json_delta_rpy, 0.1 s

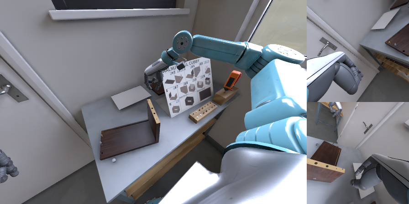R 491 -298 1004, -1 -1 -100, 72 70 -1, 7, tips 15 31 125, 15 62 125, 6 44 74. L 470 230 938, 0 0 -100, -97 26 0, 0, tips 21 -44 80, 18 -46 124, 6 -43 74. Base. Head -37 43. Camera 165 -50 1293, 58 -44 -68, -61 -80 0

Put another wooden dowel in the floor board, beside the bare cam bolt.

{"right": {"position": {"x": -6.9, "y": -17.6, "z": 0.2}, "rotation": {"roll": 0.1, "pitch": -0.1, "yaw": -3.8}}}
